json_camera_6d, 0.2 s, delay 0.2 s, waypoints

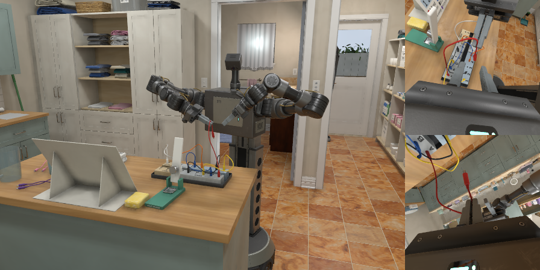R 38 -59 1611, 83 53 -16, 43 -45 78, 3. L 114 -63 1585, -69 63 36, 25 -27 93, 35. Base. Camera 631, 0 -97 -25
{"right": {"position": [0.038, -0.059, 1.611], "rotation": [-0.339, 0.724, 0.601, 0.434, -0.446, 0.782], "gripper": 0.003}, "left": {"position": [0.114, -0.063, 1.585], "rotation": [-0.680, -0.732, -0.032, 0.246, -0.270, 0.931], "gripper": 0.035}, "base": [0.000, 0.000, 0.000]}

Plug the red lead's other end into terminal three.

{"right": {"position": [0.038, -0.059, 1.610], "rotation": [-0.338, 0.724, 0.601, 0.434, -0.447, 0.782], "gripper": 0.004}, "left": {"position": [0.075, -0.021, 1.611], "rotation": [-0.859, -0.505, -0.080, 0.166, -0.424, 0.890], "gripper": 0.035}, "base": [0.000, 0.000, 0.001]}
